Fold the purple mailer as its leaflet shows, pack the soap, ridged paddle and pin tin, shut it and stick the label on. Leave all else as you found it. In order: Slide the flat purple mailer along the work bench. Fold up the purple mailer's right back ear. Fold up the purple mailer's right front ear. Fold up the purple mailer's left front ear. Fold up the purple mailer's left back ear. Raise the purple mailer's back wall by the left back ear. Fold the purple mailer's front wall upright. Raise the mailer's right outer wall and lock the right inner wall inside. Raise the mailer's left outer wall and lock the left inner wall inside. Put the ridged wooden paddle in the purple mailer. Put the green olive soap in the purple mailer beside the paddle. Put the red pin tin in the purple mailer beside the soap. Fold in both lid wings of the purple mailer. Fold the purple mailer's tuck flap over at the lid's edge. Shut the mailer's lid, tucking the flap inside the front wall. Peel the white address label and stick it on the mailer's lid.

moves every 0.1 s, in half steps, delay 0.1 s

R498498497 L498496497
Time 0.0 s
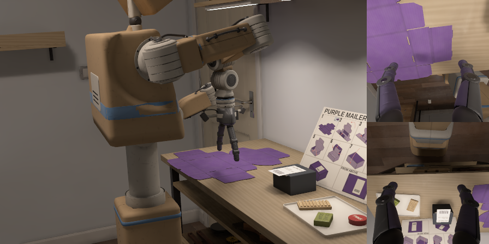C511 R528600636500600500473500596126t500426646i500574647e545506591 L537617737500600500528500404126t500575646i500426647e479580707

L503494498502504499500
L523486501510516493500
L557468504524538486500
L597446503540566477500
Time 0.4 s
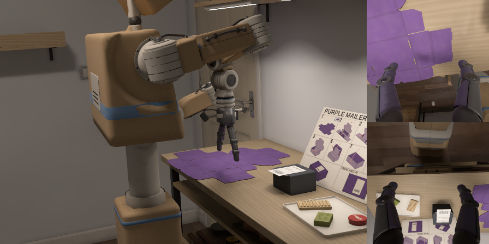C511 R528600636500600500473500596126t500426646i500574647e545506591 L543614738505600508515507401126t500575646i500426647e481579708

L631422492554590472500
L656400469566610469500
L669382434579626470500
L666378395587636471500e536460521
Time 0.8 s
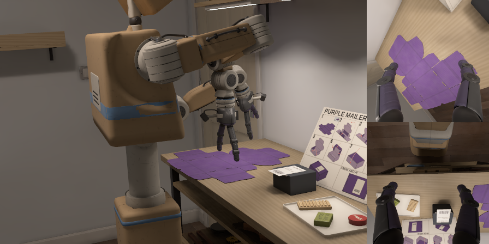C511 R528600636500600500473500596126t500426646i500574647e545506591 L575595733541585534452552429126t500575646i500426647e488572712

L643388359591638476500e533462519
L610410336591632481500e530462516
L574438327589624484500
L539470342575606489500
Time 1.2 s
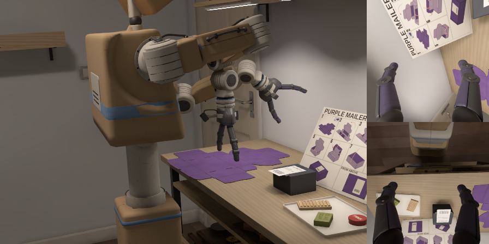C511 R528600636500600500473500596126t500426646i500574647e544506591 L601576701580556521440573533126t500575646i500426647e495563715

L514492369561588494500
L500502402545566495500
L496504442527540496500
L496502473510518498500
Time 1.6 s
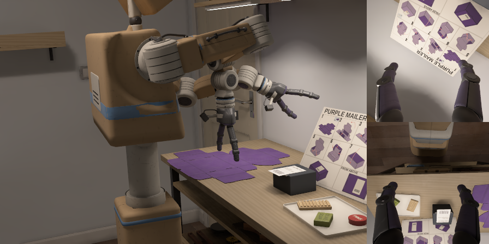C511 R528600636500600500473500596126t500426646i500574647e544506591 L603575680587549499469555578126t500575646i500426647e497560717

hold
hold
hold
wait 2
L495494496
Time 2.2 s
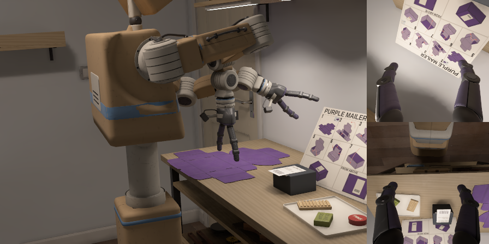C511 R528600636500600500473500596126t500426646i500574647e544506591 L603576679587549498472554579126t500575646i500426647e497560718

hold
hold
hold
L499494496
L500486486506508498500
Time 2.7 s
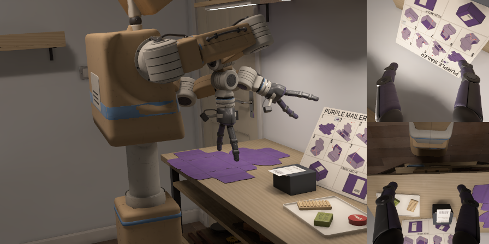C511 R528600636500600500473500596126t500426646i500574647e544506591 L602575679587549498472554579126t500575646i500426647e497560717

L499472464517522493500e515478504
L497456436530538487500e523462508
L492442411543554482500e530446511
L479442393557570480500e534434510
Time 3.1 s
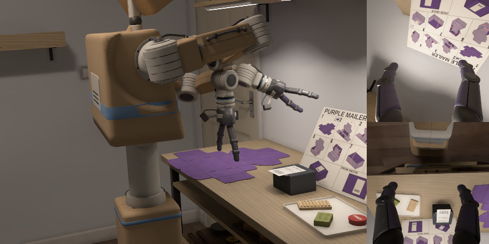C511 R528600636500600500473500596126t500426646i500574647e544506591 L602567667589543484498537593126t500575646i500426647e501553719

L461454388568580479500e534420513
L441474395580588479500e530406516
L421500418592594482500e526394516
L406530456599596488500e519384516
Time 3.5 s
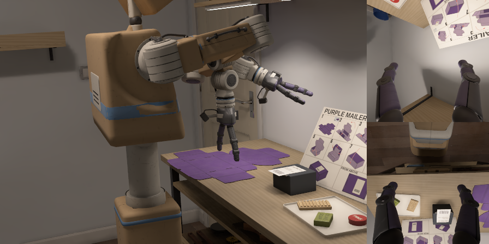C511 R528600636500600500473500596126t500426646i500574647e544506591 L591562645577548458555481581126t500575646i500426647e507534722

L396554504603594497500e510378518
L396562560602586507500e496374512
L397558608598578515500e487376509
L401546644592566524500e477384506
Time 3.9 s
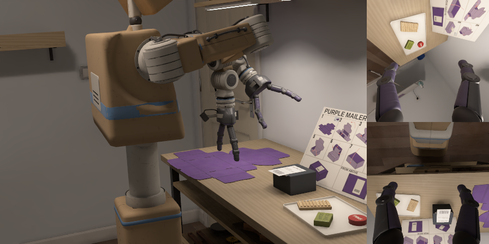C511 R528600636500600500473500596126t500426646i500574647e544506591 L569576656550579464586449505126t500574646i500426647e506509726

L403524662582552531500e473394499
L407502664570538534500e469408497
L410486658559528537500e464416498
L418476635546518534500e468432493
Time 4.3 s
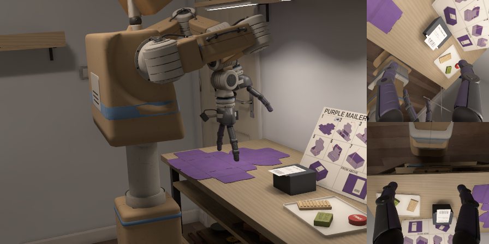C511 R528600636500600500473500596126t500426646i500574647e545506591 L549578690524597498588478458126t500574646i500426647e499489728

L434472602534510528500e475450493
L450474571524506520500e483466493
L469482539514502513500e493480493
L485492513
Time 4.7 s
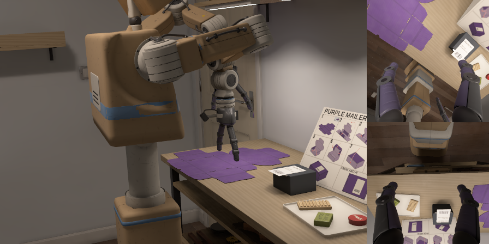C511 R528600636500600500473500596126t500426646i500574647e545506591 L538574707510599514587498451126t500575646i500426647e494481728

L496496501502500503500
hold
hold
hold
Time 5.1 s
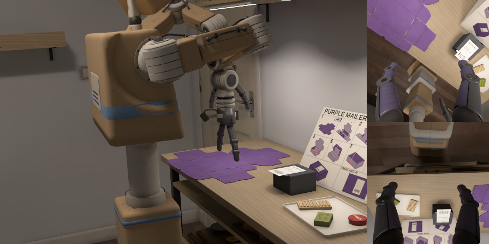C511 R528600636500600500473500596126t500426646i500574647e545506591 L538574708508599515587500451126t500575646i500426647e494481727

R498506497e505528497 L497506495e506526505
R498522497e510560493 L498522497e510556515
R498540497e510580493 L499540498e513578518
R501550497e507584495 L499550498e514586517
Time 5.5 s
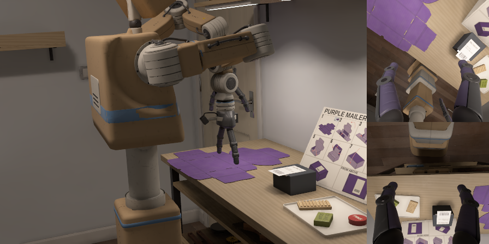C511 R528605636500600500472500596126t500426646i500574647e546516590 L538579708508599515587500451126t500575646i500426647e495490730

R501546497e505574497 L498544497e511576512
R499538498e503560498 L498536497e507564507
R496536498e502560499 L497536495e508562504
R497538495e502556499 L498538497e507556503
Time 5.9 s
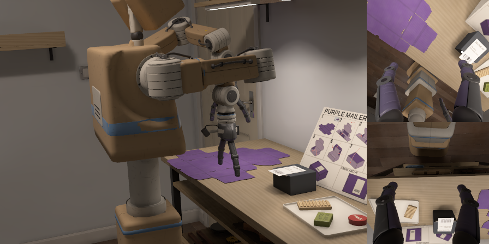C511 R528615636500600500473500596126t500426646i500574647e547531590 L538589708508599515587500451126t500575646i500426647e497505732

R498528497e502542499 L498528497e503542498
R499512498e502522499 L498510497e501522497
hold
L498496497
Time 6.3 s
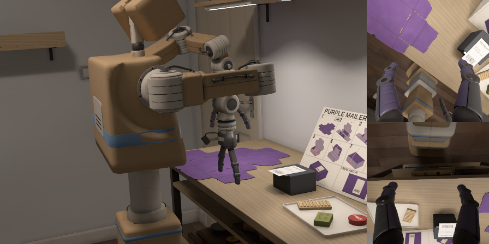C511 R528619636500600500473500596126t500426646i500574647e547537590 L538592708508599515587500451126t500575646i500426647e496510733

hold
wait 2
R498498497
hold
hold
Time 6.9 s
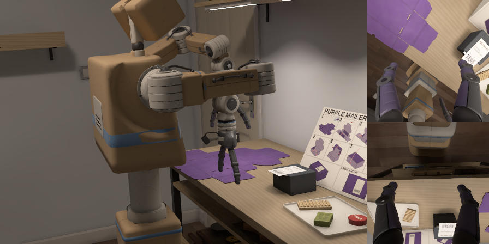C511 R528619636500600500473500596126t500426646i500574647e547537590 L538593708508599515587500451126t500575646i500426647e496510733

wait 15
B499503500
B498509501
B497516502
B496523502
